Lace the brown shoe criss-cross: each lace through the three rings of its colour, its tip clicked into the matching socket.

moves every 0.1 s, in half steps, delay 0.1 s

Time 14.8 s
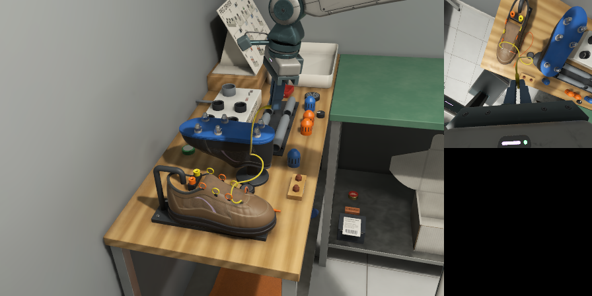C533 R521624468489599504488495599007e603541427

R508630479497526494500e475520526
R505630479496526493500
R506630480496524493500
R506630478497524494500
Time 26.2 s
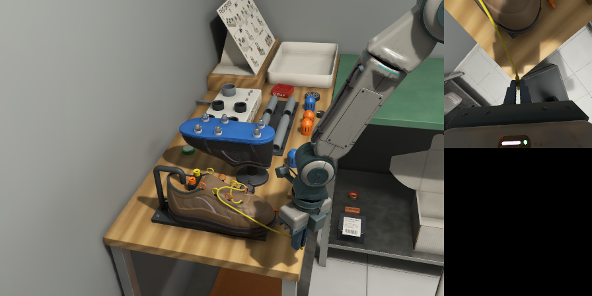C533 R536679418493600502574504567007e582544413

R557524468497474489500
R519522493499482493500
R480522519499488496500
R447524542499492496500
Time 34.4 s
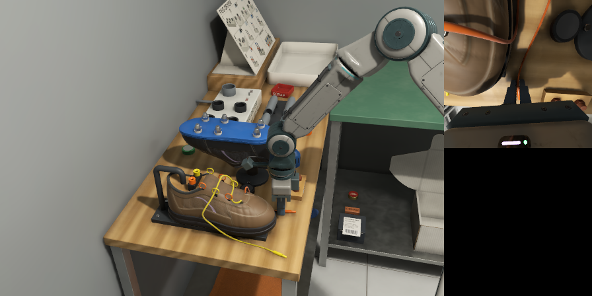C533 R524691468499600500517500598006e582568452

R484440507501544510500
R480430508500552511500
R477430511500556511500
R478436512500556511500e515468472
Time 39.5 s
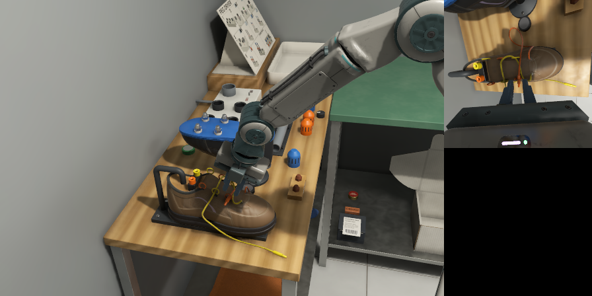C533 R491660449474592529590534472018e570550408

hold
R499502499
hold
hold
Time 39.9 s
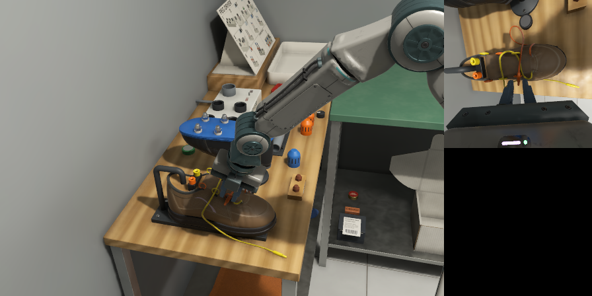C533 R490661449474592530590534472018e568551406

R497510500
R496520501
R494524503
R493522501
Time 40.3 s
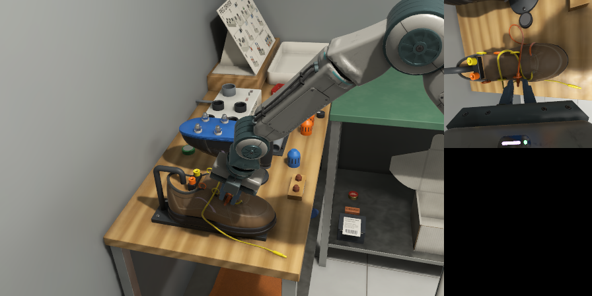C533 R489665449474592530590534472018e566553406

R496514501
R497504500500500500482
hold
hold
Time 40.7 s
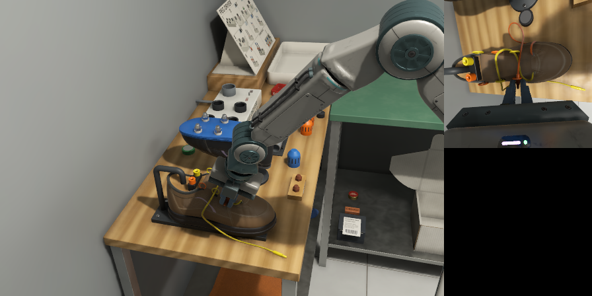C533 R489666449474592530590534472007e565554407

hold
R500500497500498500500
R499496484500494500500
R498488469500490497500
R501464463500484494500
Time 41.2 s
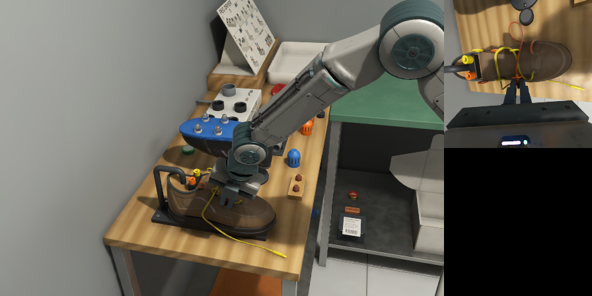C533 R488665446474592529591533476007e566553405

R506438469500482494500
R515406478499478493500
R520384481499474493500
R522372482499474493500e578456506
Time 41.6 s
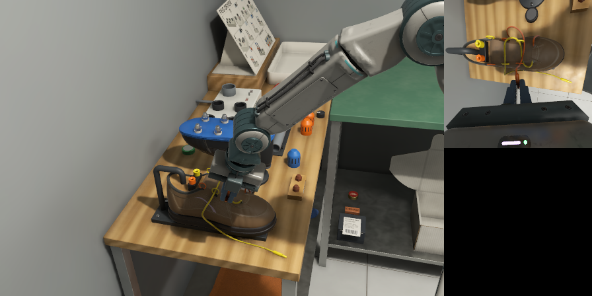C533 R491647440474593524595529492007e578544405

R522368482497474491500
R520368484499472490500
R519370482499472490500
R520370484500472492500
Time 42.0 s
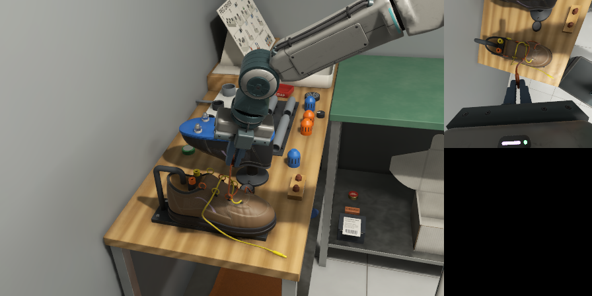C533 R496618436475595519597523511007e592538404

R520370484499472493500
R520370484497474491500
R520372484499474490500
R519384485500474492500
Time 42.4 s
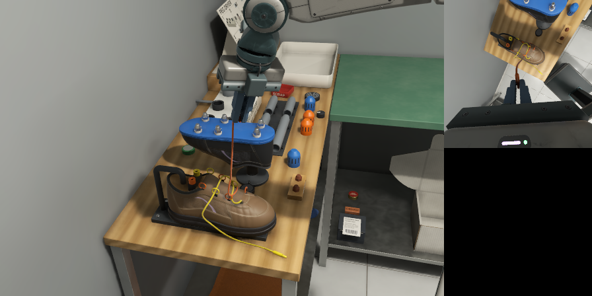C533 R500593433477596514594518529007e598535402

R517402486499476493500
R517444492499476493500
R517490498499476493500
R517544503499476493500
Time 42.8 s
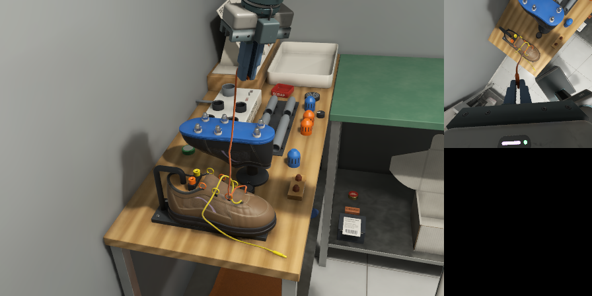C533 R504576430481598509587513548007e599535402

R515586507499478493500
R517614512500478494500
R518626513502476493500
R518630513500474492500
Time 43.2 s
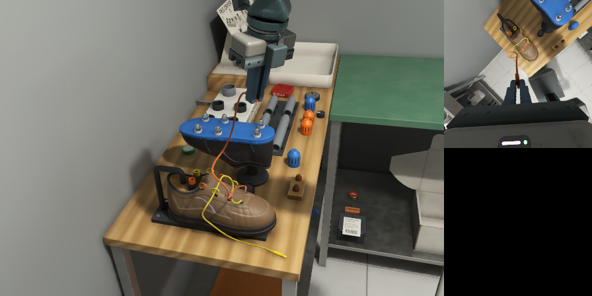C533 R508599432485599506577508563007e600534403

R515632513499474493500
R517632515499474493500
R520630512499474493500
R520630512499474493500
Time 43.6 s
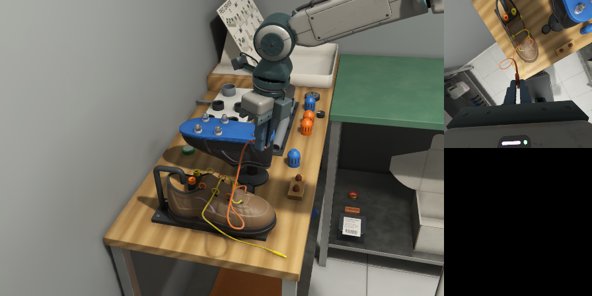C533 R512628435489599502564505577007e595537408

R518630513500474492500
R517630515502476493500e455534548
R518630513500476494500e452540551
R518630513499474493500
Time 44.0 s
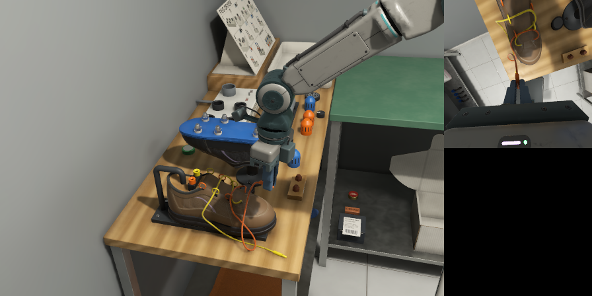C533 R515653438494600501550502586007e585544418

R518628510499474493500
R524618508500478494500
R532602502502482496500
R543578493500490497500
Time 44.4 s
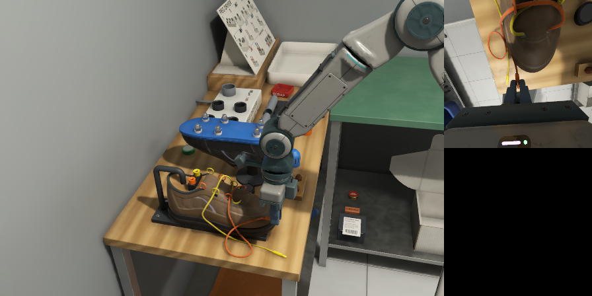C533 R520680440499600500534501594007e574555426

R546556487
R538536488
R524522491
R510512496
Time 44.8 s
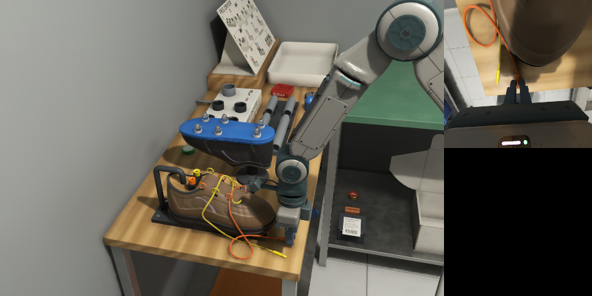C533 R528692438500600500532500595007e572557427

R503504500500500500511
R500500500
hold
hold
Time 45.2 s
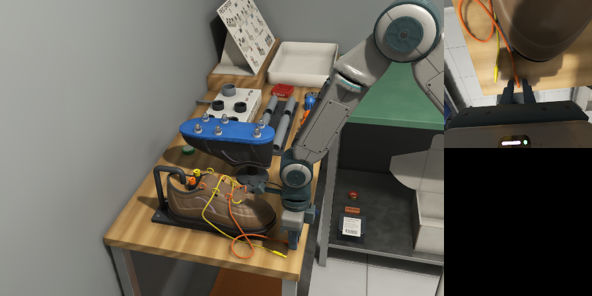C533 R529692437500600500532500595018e571557427

R497498500
R487494504
R476490509
R470488512
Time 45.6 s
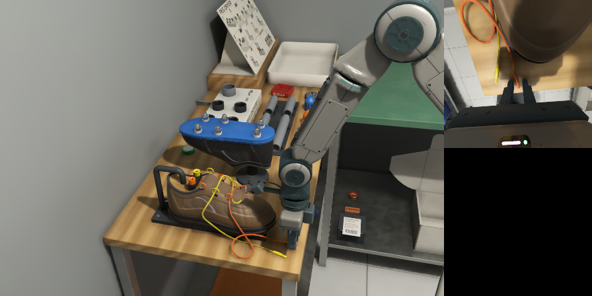C533 R526691438500600500532500595018e571558428

R470488512
R481492507
hold
hold
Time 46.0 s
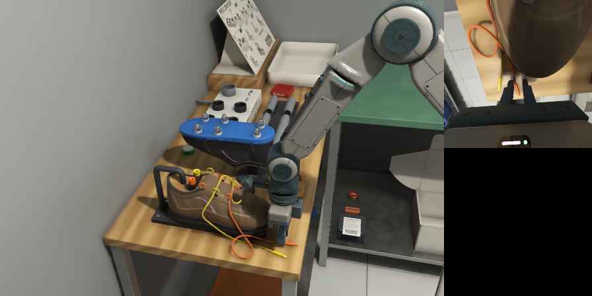C533 R522689440500600500532500595018e570558428

R500506494500482500500
R499512490500466500500
R499516490500474500500
R502516496
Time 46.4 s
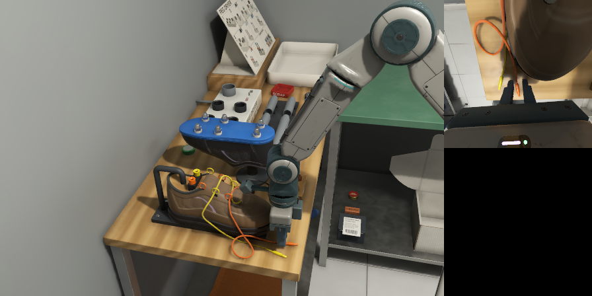C533 R522692438500600500516500599018e570560429

R501512499
R500504500500500500482
hold
hold
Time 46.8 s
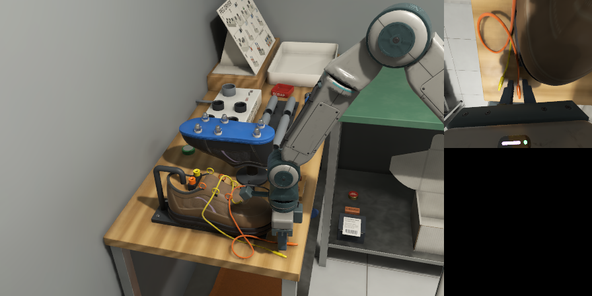C533 R522693438500600500515500599007e569560429

hold
R499498501500498500500
R492482497501490501500
R485460493503478506500
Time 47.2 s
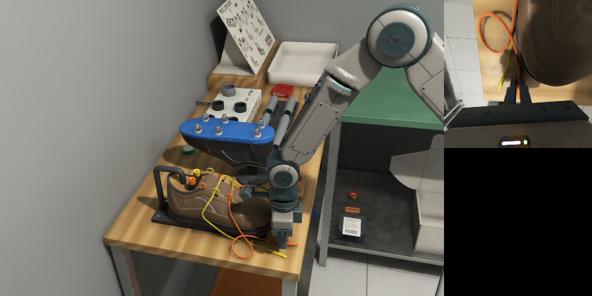C533 R521691438500600500512500599007e570560429

R476436487504464507500
R469422485504454510500
R458422488504448510500
R454428492504446510500
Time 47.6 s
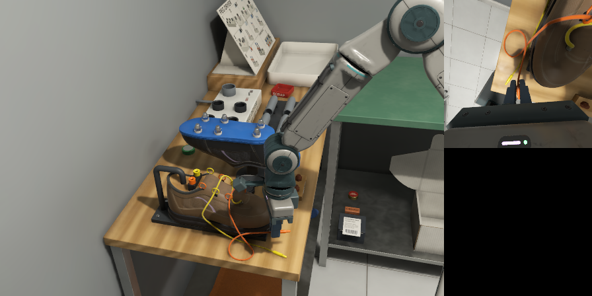C533 R513674435491600502475496597007e577552427

R448438497505446511500
R443442501505446511500
R440446504505446511500
R442448506504444513500
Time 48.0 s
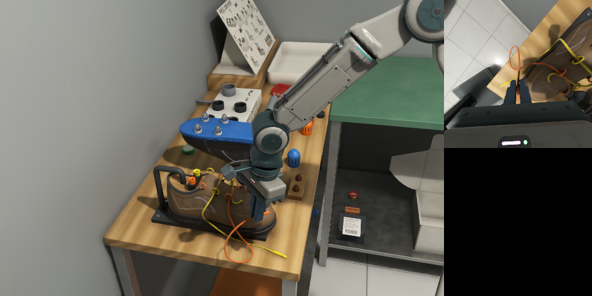C533 R502663435483599501443489581007e582551429

R445450508504444513500
R449456513505444511500e507520543
R458470523505444511500
R469484535505444511500
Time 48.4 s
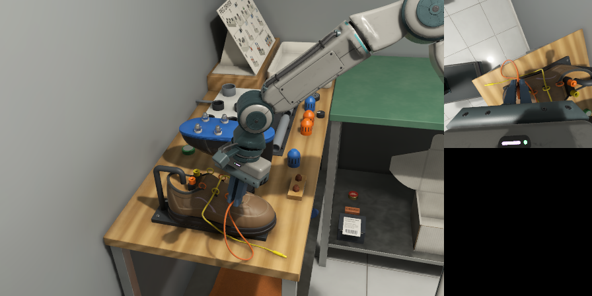C533 R491653439474597495413479545007e584555438

R483498543504444513500
R493508551504446513500
R497516555504448510500
R499520554504452510500
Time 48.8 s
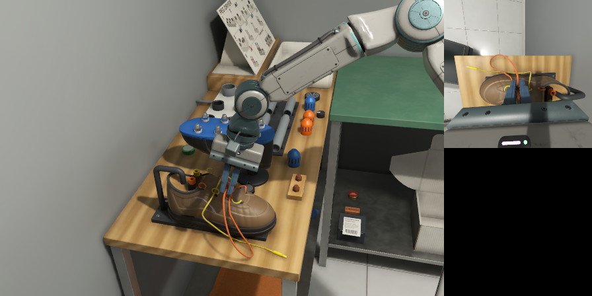C533 R489654448470595488405472512007e587564451

R497524547504464507500
R498524541503478506500
R498516524501490501500
hold
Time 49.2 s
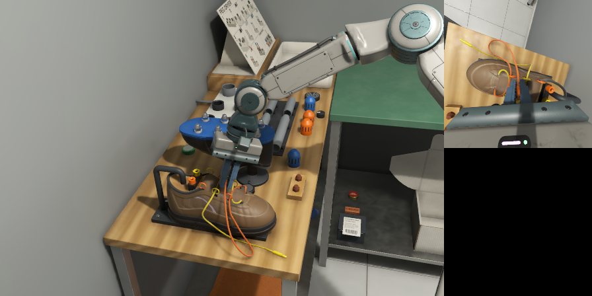C533 R488659457469594484406468493007e588572459

hold
hold
hold
hold
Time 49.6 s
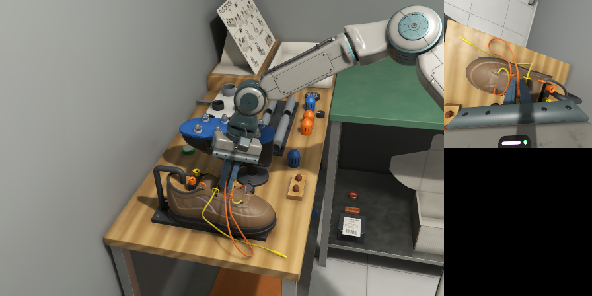C533 R488659457469594484405468493007e588572459

R497484497
R496470496
R490478504499506501500
R484496515496512501500
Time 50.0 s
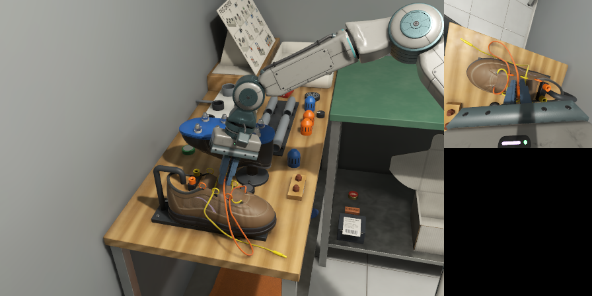C533 R487655457468594484406467497007e588571458

R488516514496510501500
R498524504
R503518500
hold
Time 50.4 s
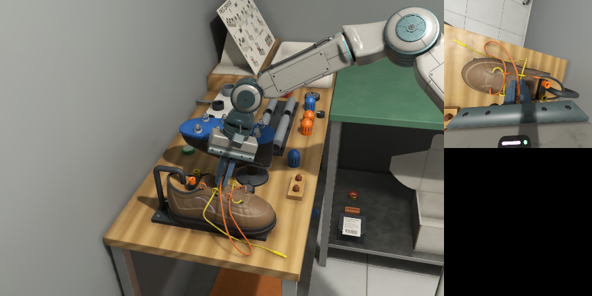C533 R486659458467593484406467500007e587573459

hold
hold
hold
hold
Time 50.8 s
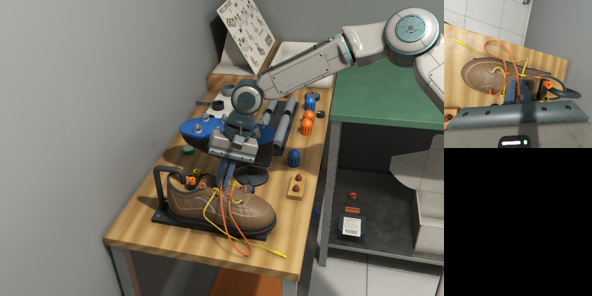C533 R486659458468593484406467500007e587573459

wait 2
R503504506506506500500
R504510513508512500500
R502508520508520500500
R498504524507526502500
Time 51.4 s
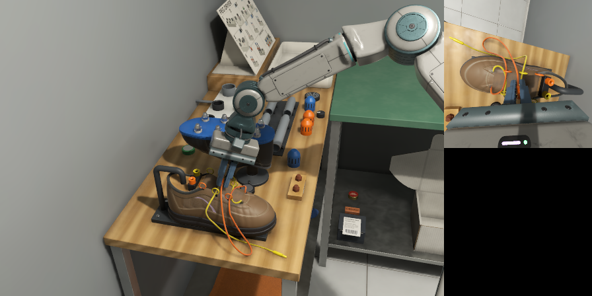C533 R486660462466594492406467509007e586570457

R497506525506528500500
R495506521506524500500
R497504514504514502500
R498502510501504501511
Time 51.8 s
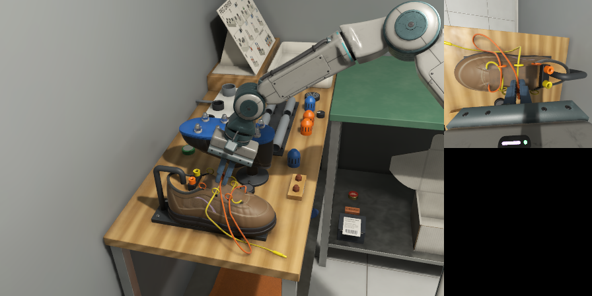C533 R486661464465594500408466521008e584568453

R498502507
hold
hold
R501500504
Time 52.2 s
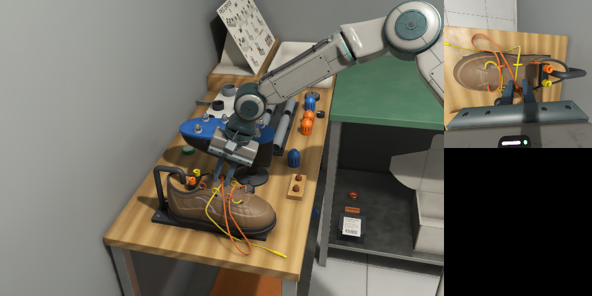C533 R486661465465594499408466521018e584568453

R506484503
R513464502
R520460512493502501500
R518476524484504504500
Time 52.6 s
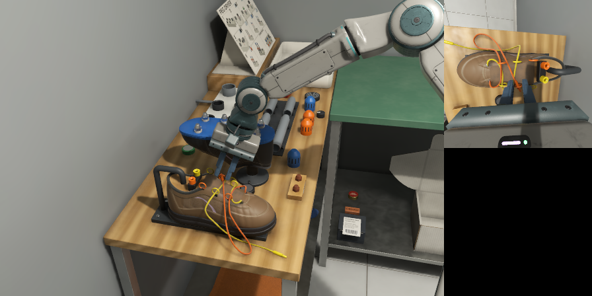C533 R489655467464593497409466523018e588565453

R506502533483504505500
R498520527487504504500
R495518513493502501500
R499508501
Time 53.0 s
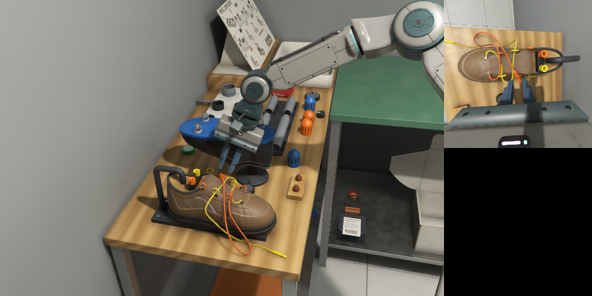C533 R489657472462592490410466528018e591571459

hold
hold
R494506503500500500505
R489514503
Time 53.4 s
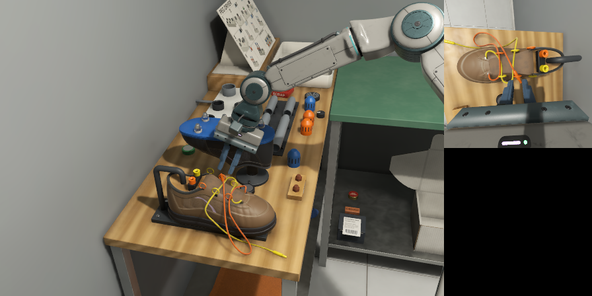C533 R488658472462592490410466528023e590571459

R489520503
R491522503
hold
R499504501500500500477
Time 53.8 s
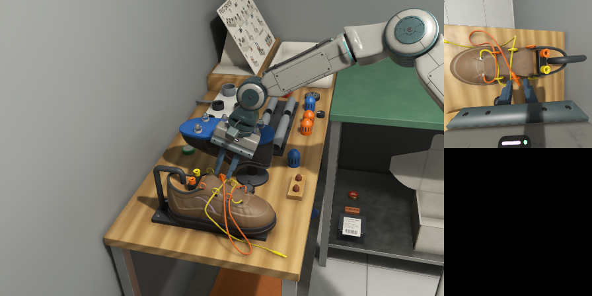C533 R486662472462592490410466528023e588574460

hold
hold
hold
R501500501
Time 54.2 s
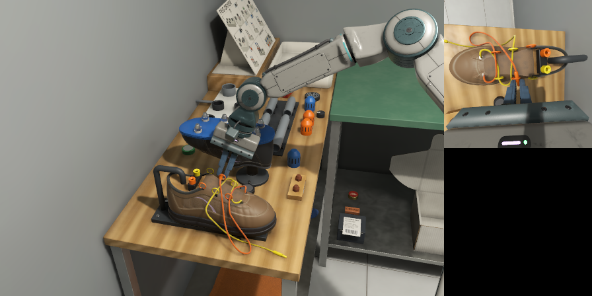C533 R486662472462592490410466528007e588574460

R510500513500504500500
R522500526500510497500
R542504521497524491500
R559512507495538489500
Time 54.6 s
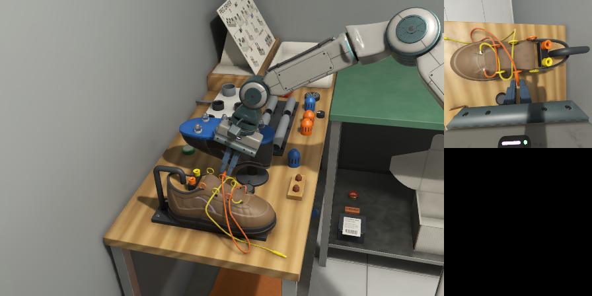C533 R491662476464593492412468536007e590572460

R575518492493548484500
R584522481493552481500
R585524480493554481500
R587526481493554481500
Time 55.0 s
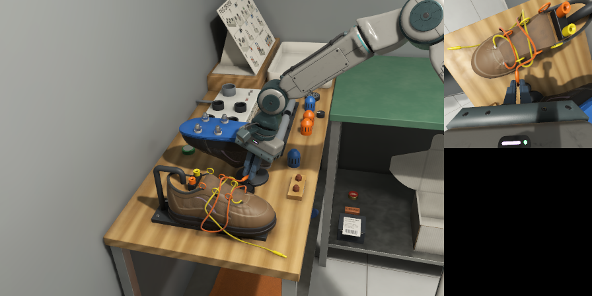C533 R510668472475597501433482572007e593561451

R597526483493548484500
R605528486495540486500
R615530490495538486500
R619532492495536486500e531478487
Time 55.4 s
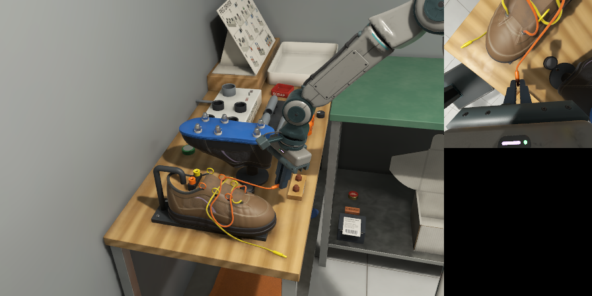C533 R531673470485599502454491588007e597553444

R620532493495536489500e531482489
R616532494495534489500e524484491
R598528493495530489500e516490493
R571524493496526490500e506496497
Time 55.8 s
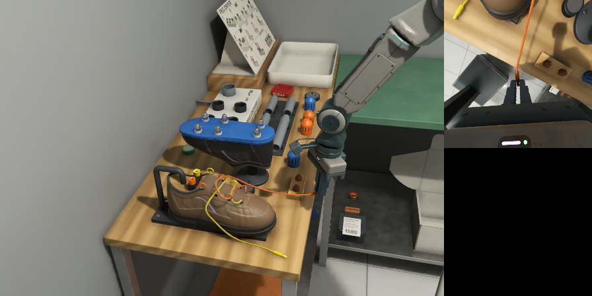C533 R557681468494600501480498598007e602550442

R524522496499518493500
R476522498500512494500
R434526497499510496500
R410526495499510496500
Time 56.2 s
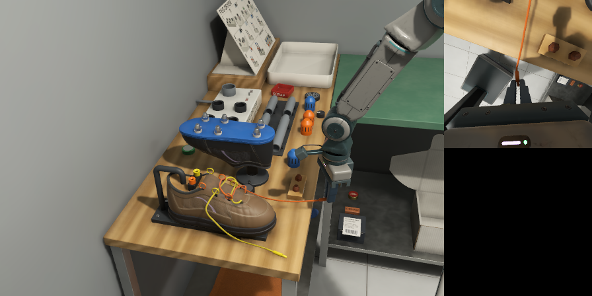C533 R550686468498600500490500599007e595553444

R408526496500510497500
R418524495499508499500
R445522497
R470520498500502500500
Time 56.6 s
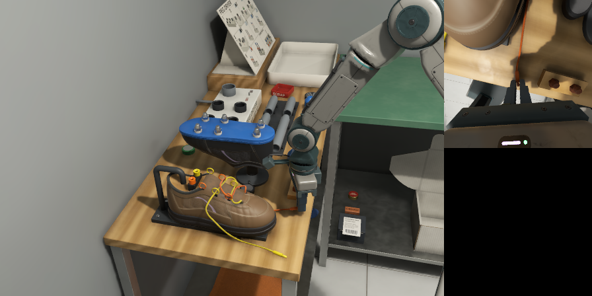C533 R535691467500600499494501600007e583561445

R489512500
R497504500501500501511
hold
hold
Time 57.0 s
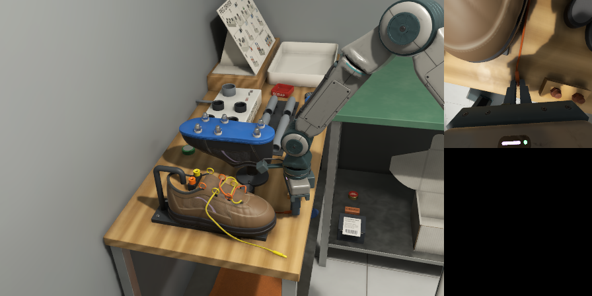C533 R534692467500600500495500600018e581562445

hold
hold
hold
hold
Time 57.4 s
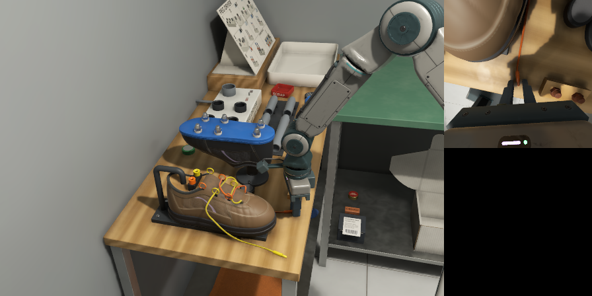C533 R534692467500600500495500600018e581562445

hold
R499482499
R496466493500504500500
R491462473500520500500
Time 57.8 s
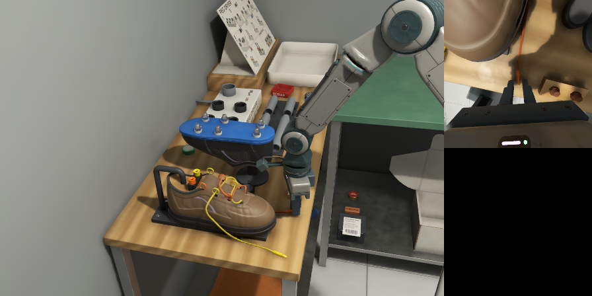C533 R533688466499600500498500600018e582560444

R482470449500536500504
R471480431500542500500
R465490426500540500500
R462496423500536500500
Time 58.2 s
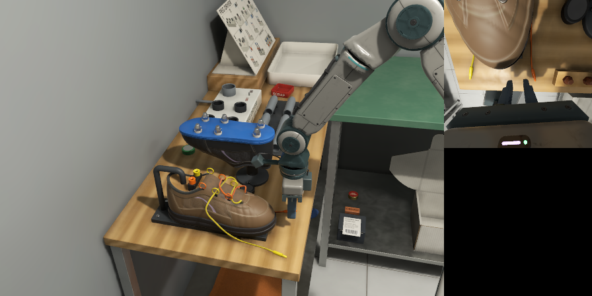C533 R527684451500600500528500596022e578555433

R460500423500534500500
R457506425500536500500
R456512431500536500500
R462518451500532500500
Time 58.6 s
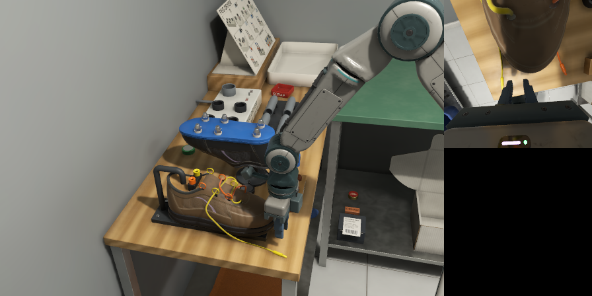C533 R518686435500600500552500586022e569556422

R470520471500524500500
R485514487
hold
R500498500500500500500
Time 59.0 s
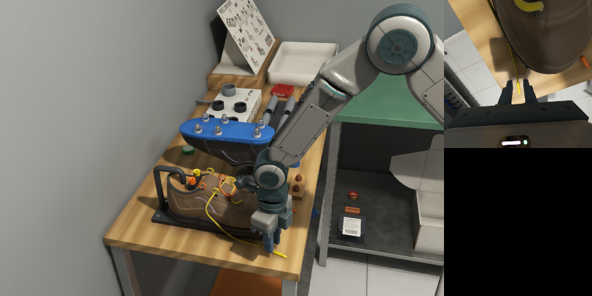C533 R515688432500600500558500581022e565558419

hold
hold
hold
hold
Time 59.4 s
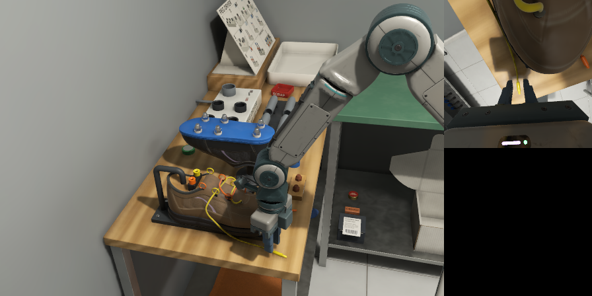C533 R515688432500600500558500581022e565558419

hold
hold
hold
hold
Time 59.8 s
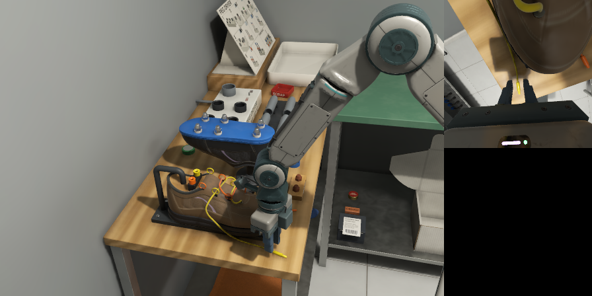C533 R515688432500600500558500581022e565558419

hold
R500510500500498500500
R499520499500496500500
R499524499500494500500
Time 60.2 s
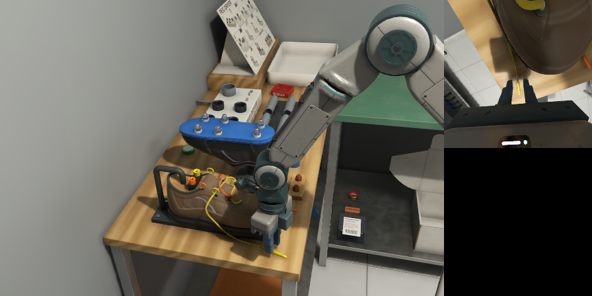C533 R515690432500600500557500582022e564560419

R499522499500494500500
R500512500
R500504500500500500478
hold
